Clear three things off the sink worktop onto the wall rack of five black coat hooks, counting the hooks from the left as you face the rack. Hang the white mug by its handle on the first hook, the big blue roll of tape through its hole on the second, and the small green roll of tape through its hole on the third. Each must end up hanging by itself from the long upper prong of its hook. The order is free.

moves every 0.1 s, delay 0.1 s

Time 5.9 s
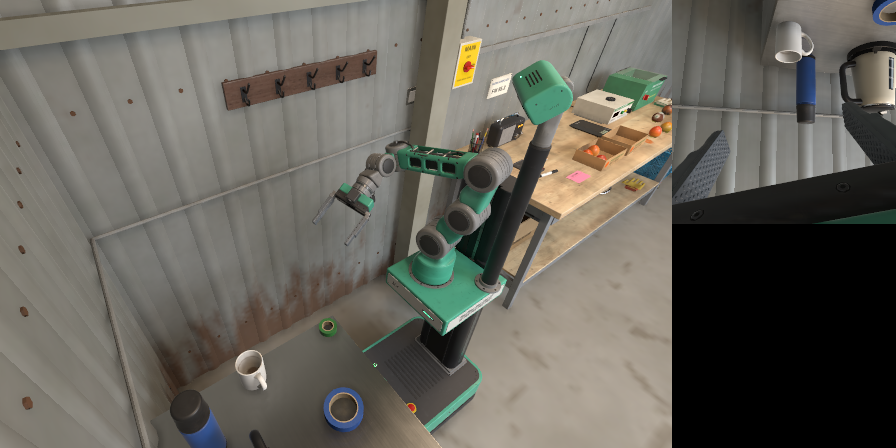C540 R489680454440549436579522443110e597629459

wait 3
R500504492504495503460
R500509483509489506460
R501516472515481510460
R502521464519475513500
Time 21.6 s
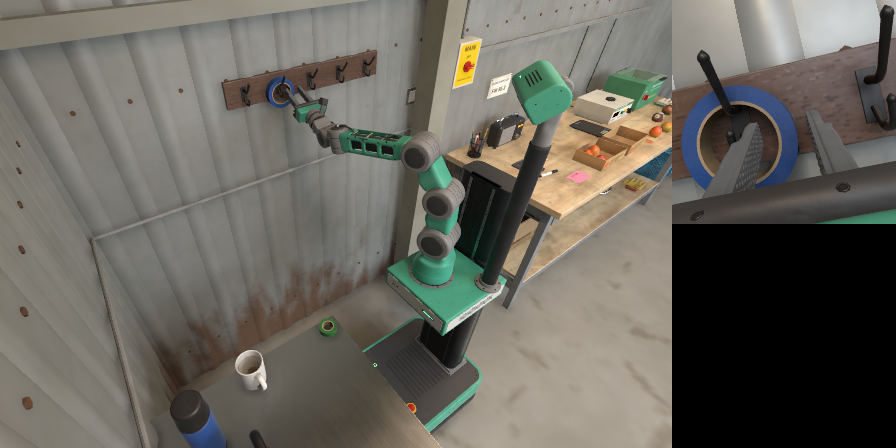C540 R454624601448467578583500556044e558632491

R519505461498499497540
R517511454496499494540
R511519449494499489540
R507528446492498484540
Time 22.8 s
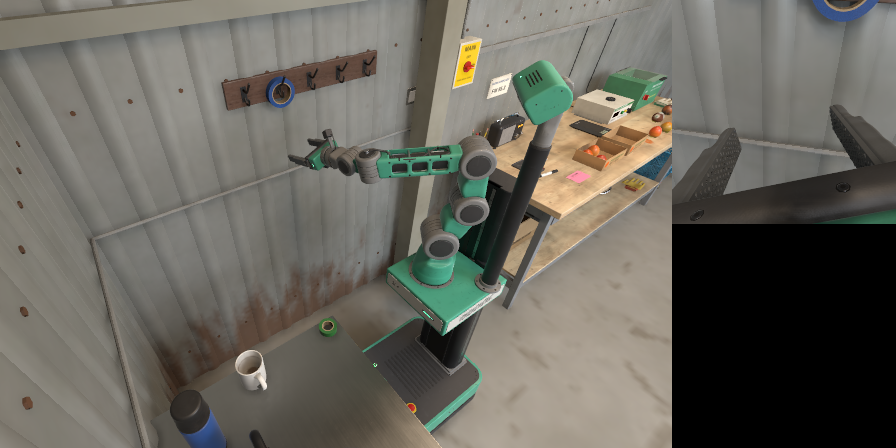C540 R461660541434526571565472571087e592629474

R499544442491490481500
R500544441491489482500
R502543442491488483500
R504541441491487483500
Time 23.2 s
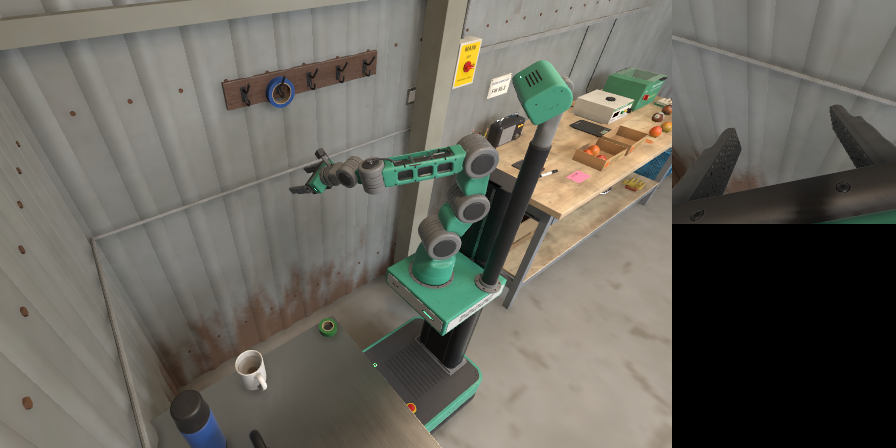C540 R461677518435550557546467582087e593629477

R507540440492487484500
R509541441492486485500
R513542441492486485500
R516541442492485486500
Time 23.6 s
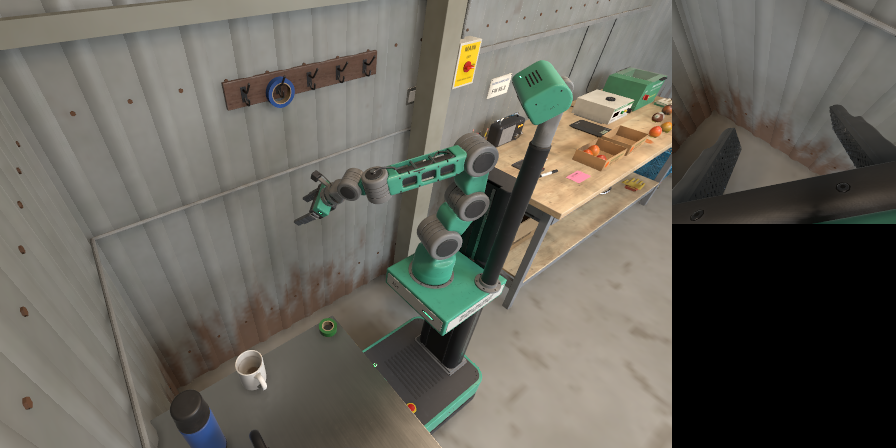C540 R464694494438569539524469592087e593629479

R517541443492485487500
R519542444492484487500
R521542446493484488500
R522543446493484488500
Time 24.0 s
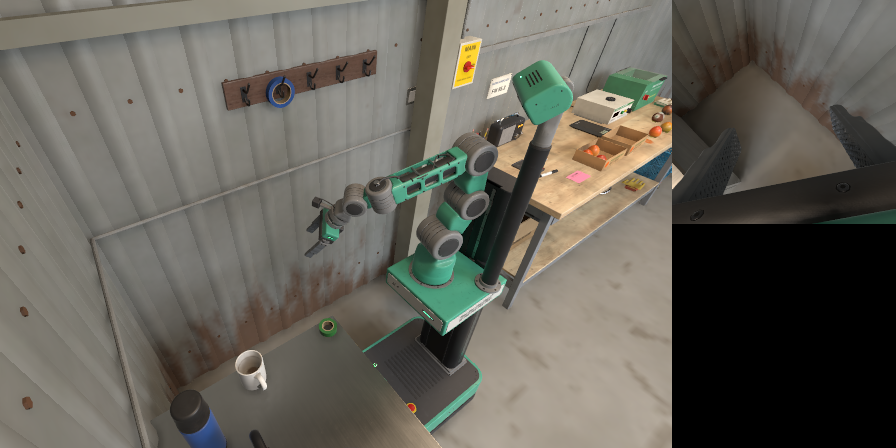C540 R471710472446582519499477597087e593629480

R522544447493485489500
R522545449493485489500e486497495
R522547451493485489500e481497492
R520547452493485490500e477498489
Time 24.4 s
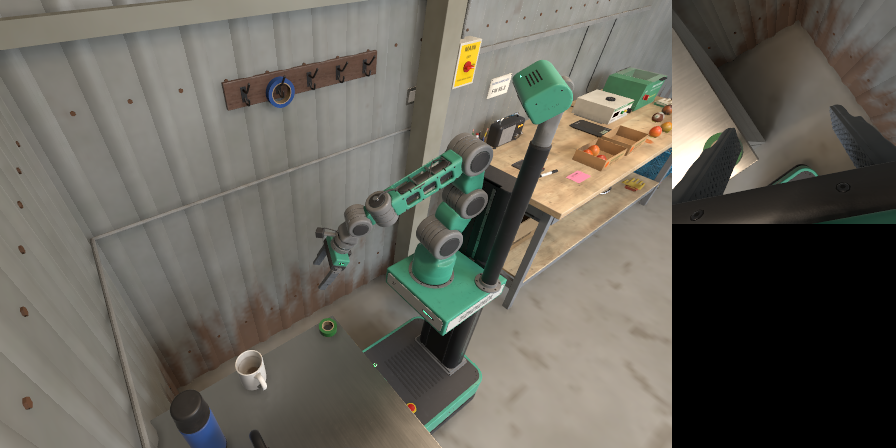C540 R480728451456590502477486596087e589629480

R518545456493487491500e475500488
R516539461494489492500e475501488
R513529471495492494500e480502490
R508519481497494496500e486502493
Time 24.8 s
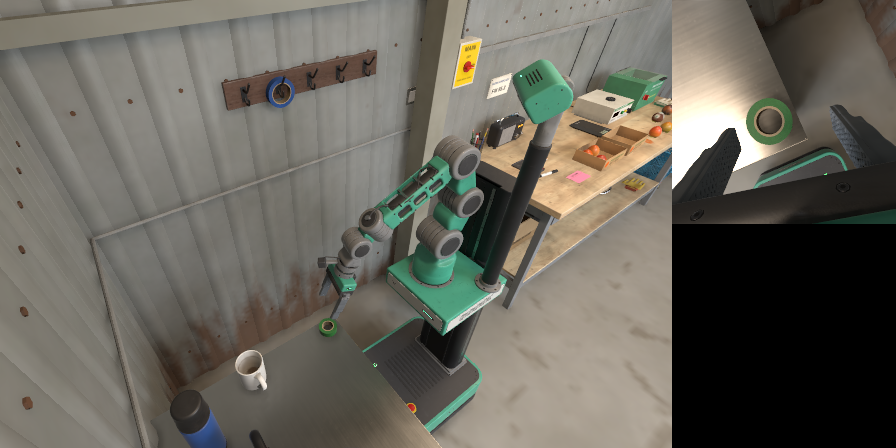C540 R487745434468594489460497592087e579629475

R504509491e493501496
Re498500498
hold
hold
R498507500
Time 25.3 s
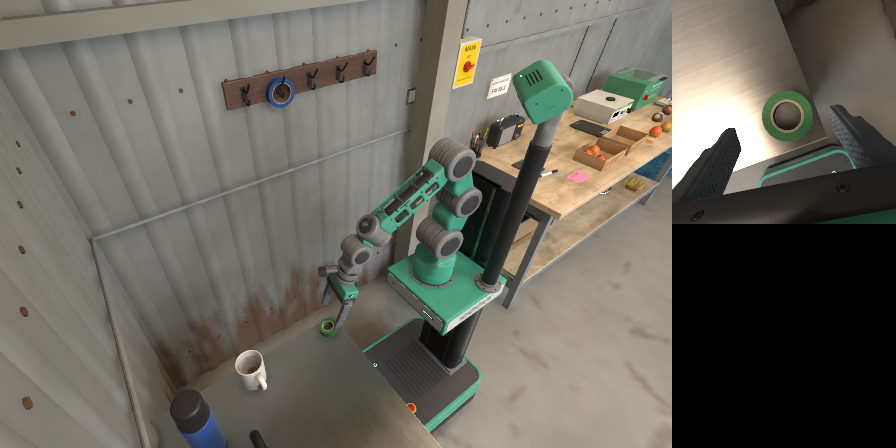C540 R488749431471595486457500590087e576629473

R497515499
R495525498
R494530498499499501500
R494530499
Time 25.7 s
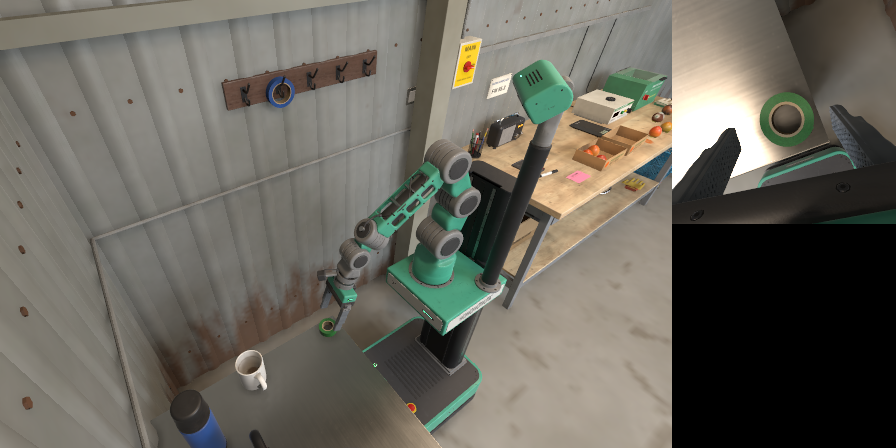C540 R487754430471595486457500590087e571630471

R495525499
R497517498
R499510499
hold
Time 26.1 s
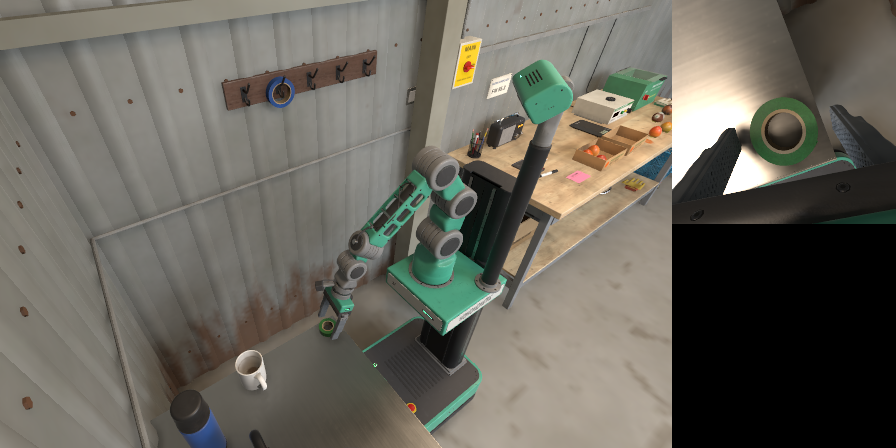C540 R485765430470594485456500590087e563633468

R500501500
hold
R500500500500500500460
R500500500500500500460
R500500500500500500460
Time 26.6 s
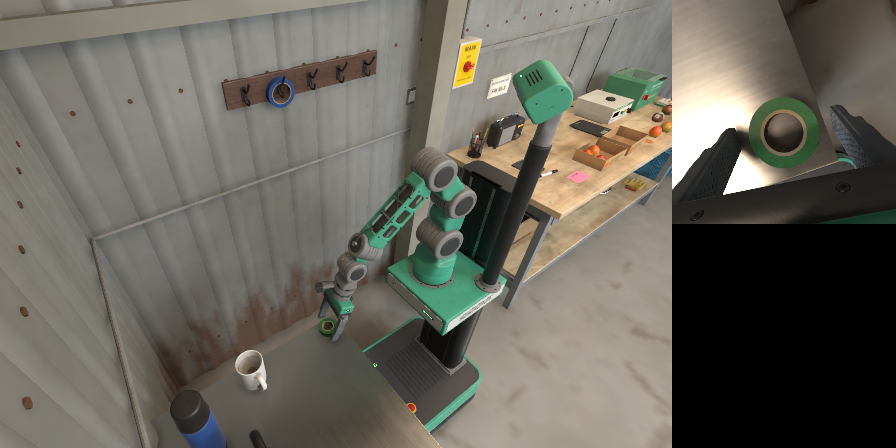C540 R485766430470594485456500590087e562633467

hold
R500499500500500500460
R500499500500500500460
R500500500500500500460
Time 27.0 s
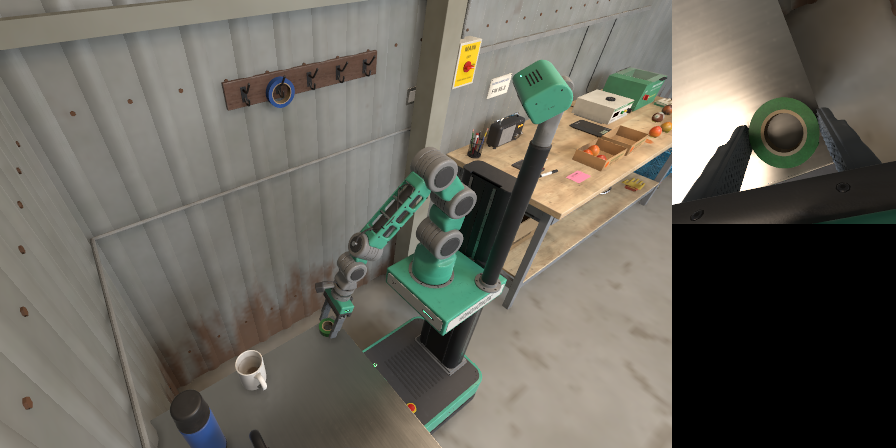C540 R485766430470594485456500590062e562633467

R500500500500500500490
R500500500500500500490
R500500500500500500490
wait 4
R500494500
R500486501
R499474504500501500500
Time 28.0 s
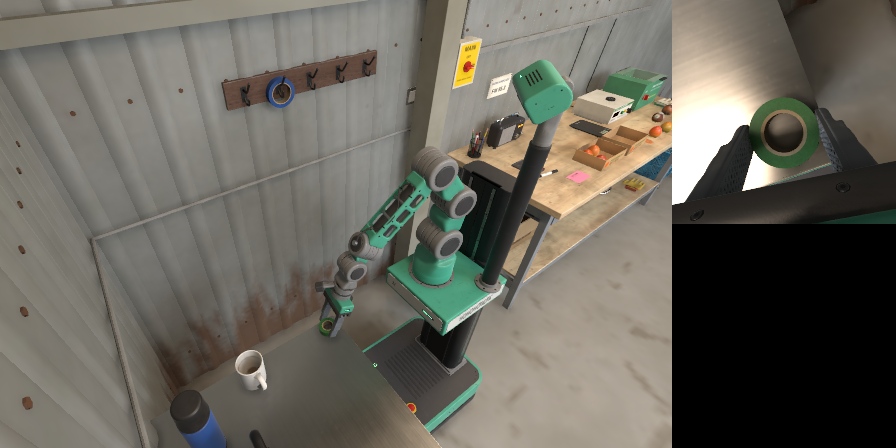C540 R485764430470594485456500590061e563633467

R498465508501502499500
R495456515501504499500
R494451524501506499500
R493448533502508499500
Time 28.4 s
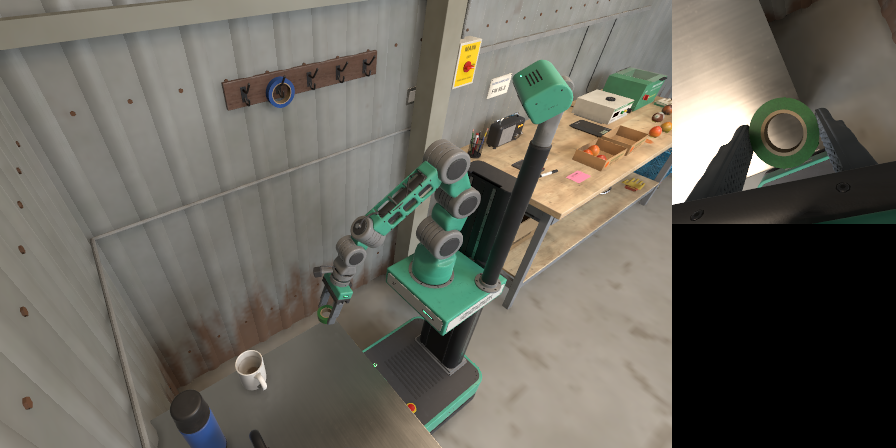C540 R484749434470594486459500591061e572630472

R494446538503509499500
R494448541504509499500
R494448544504509500500
R495449546504510500500
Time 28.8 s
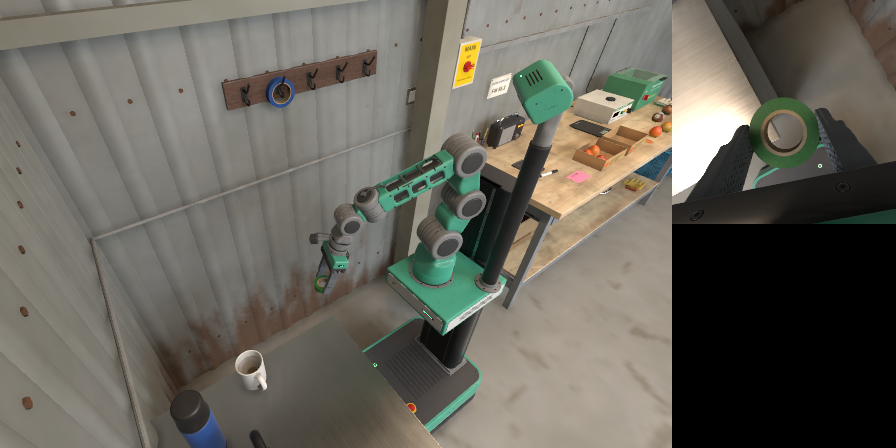C540 R482728450469595493470497595061e584628477

R496450547504511501500
R496451547504511502500
R496452548504511503500
R496452550504511504500
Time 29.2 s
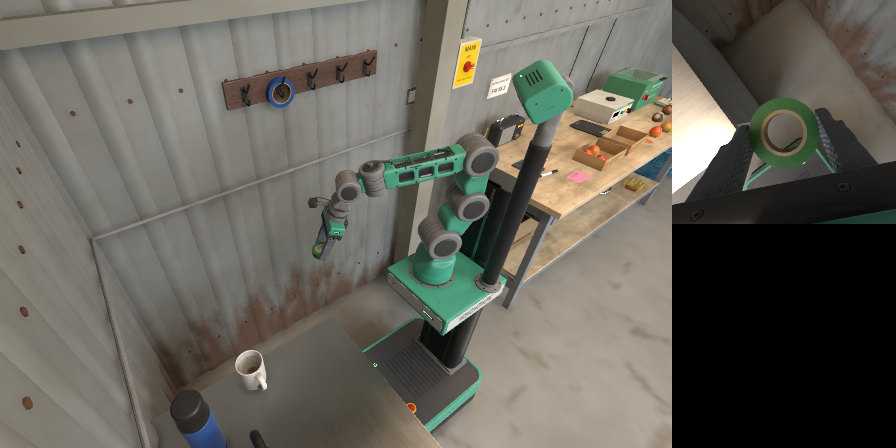C540 R480707468467594502484493599061e593628478

R497452551504512505500
R498453551503512505500
R499454552503513506500
R500455552504513507500
